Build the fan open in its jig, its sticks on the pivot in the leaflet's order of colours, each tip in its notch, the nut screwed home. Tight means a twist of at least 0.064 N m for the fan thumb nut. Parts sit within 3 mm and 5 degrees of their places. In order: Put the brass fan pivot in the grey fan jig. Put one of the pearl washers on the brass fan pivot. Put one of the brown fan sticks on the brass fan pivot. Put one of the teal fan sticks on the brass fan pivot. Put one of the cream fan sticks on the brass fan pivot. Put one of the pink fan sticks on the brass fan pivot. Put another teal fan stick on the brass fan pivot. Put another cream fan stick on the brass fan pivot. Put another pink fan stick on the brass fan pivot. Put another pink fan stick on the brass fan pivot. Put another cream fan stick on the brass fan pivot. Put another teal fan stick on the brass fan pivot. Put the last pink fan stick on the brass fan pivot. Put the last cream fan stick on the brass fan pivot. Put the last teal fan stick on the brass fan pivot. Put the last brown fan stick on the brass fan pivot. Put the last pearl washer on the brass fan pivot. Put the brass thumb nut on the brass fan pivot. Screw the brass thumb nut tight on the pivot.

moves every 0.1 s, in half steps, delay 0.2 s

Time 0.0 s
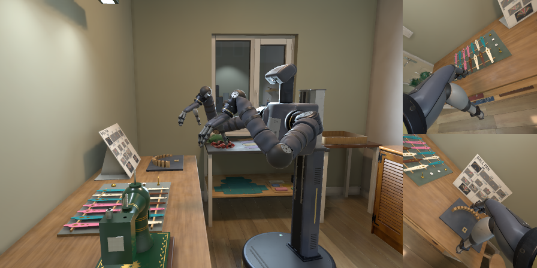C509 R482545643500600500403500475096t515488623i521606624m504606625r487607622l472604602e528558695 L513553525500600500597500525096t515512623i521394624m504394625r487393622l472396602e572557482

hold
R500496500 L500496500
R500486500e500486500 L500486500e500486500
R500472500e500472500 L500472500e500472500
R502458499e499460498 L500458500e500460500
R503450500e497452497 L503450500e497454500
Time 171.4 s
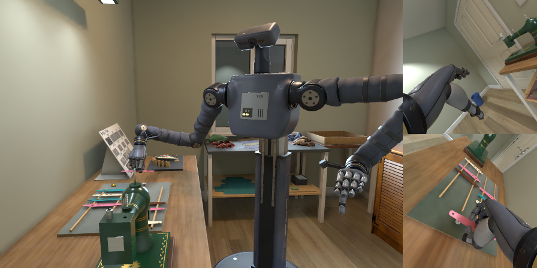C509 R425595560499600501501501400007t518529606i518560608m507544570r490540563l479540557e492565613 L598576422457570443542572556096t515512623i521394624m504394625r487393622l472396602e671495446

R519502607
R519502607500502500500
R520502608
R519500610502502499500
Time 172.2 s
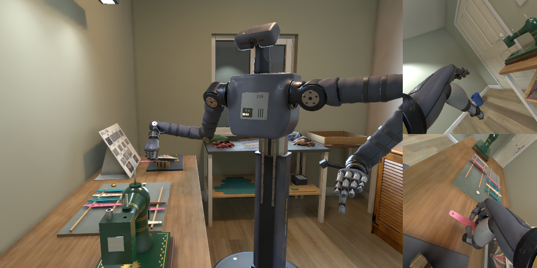C509 R434596607500600501498501400007t518529606i518560608m507544570r490540563l479540557e507557626 L599576422457570443542572556096t515512623i521394624m504394625r487393622l472396602e671495446

R519502607
R518502608
R518500608
R519500607501502502500
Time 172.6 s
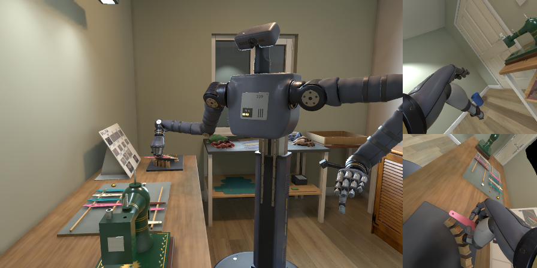C509 R438596631500600501497501400007t518529606i518560608m507544570r490540563l479540557e508550632 L598576422457570443542572556096t515512623i521394624m504394625r487393622l472396602e671495446

R520500601
R516500591
R511500569502500499500
R506502545
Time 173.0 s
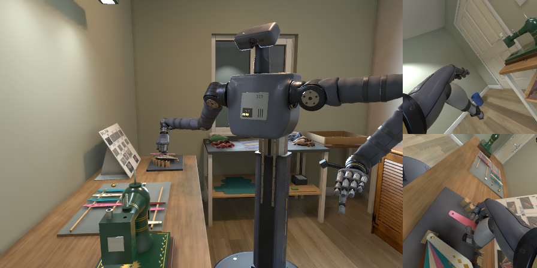C509 R442596654499600501496501400008t518529606i518560608m507544570r490540563l479540557e504542637 L598576422457570443542572556096t515512623i521394624m504394625r487393622l472396602e671495446

R502500524
hold
R501500502
hold
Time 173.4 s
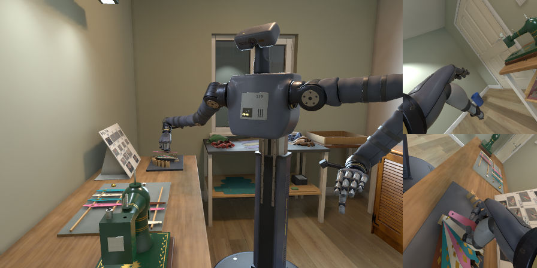C509 R444596665500600501496501400008t518529607i518560608m507544570r490540563l479540557e497536638 L598576422457570443542572556096t515512623i521394624m504394625r487393622l472396602e671495446

hold
R500506503500502497500
R500510503500504494500
R500512503500504494500
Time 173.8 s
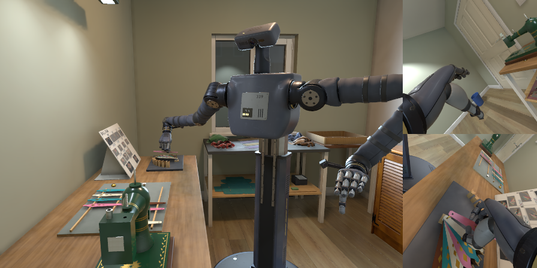C509 R444596665500600501497501400008t518529607i518560608m507544570r490540563l479540557e498536638 L598576422457570443542572556096t515512623i521394624m504394625r487393622l472396602e671495446

R501512504500504494500
R501510502
R500508500
R500506500
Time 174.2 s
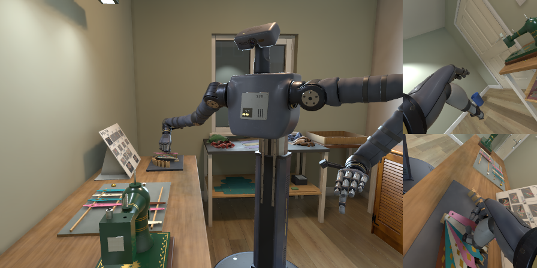C509 R444598666504600501494502400008t518529607i518560608m507544570r490540563l479540557e494535638 L598576422457570443542572556096t515512623i521394624m504394625r487393622l472396602e671495446

R500506500
R500508500
R500508500
R500506500499500498500
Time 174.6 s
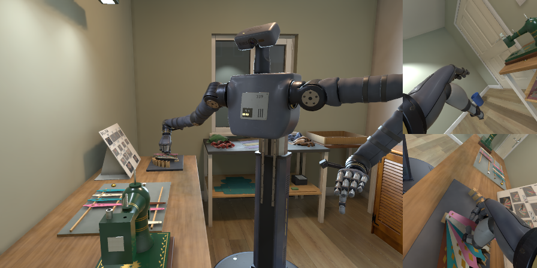C509 R444600666504600501493502400008t518529607i518560608m507544570r490540563l479540557e494536637 L598576422457570443542572556096t515512623i521394624m504394625r487393622l472396602e671495446

R500506500
R500508500
R500508500
R500506500
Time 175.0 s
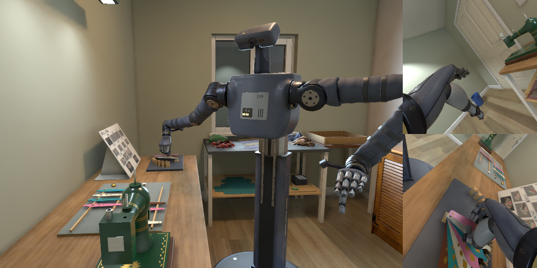C509 R444602666505600501493501400008t518529607i518560608m507544570r490540563l479540557e492536637 L598576422457570443542572556096t515512623i521394624m504394625r487393622l472396602e671495446

R500506500
hold
hold
hold
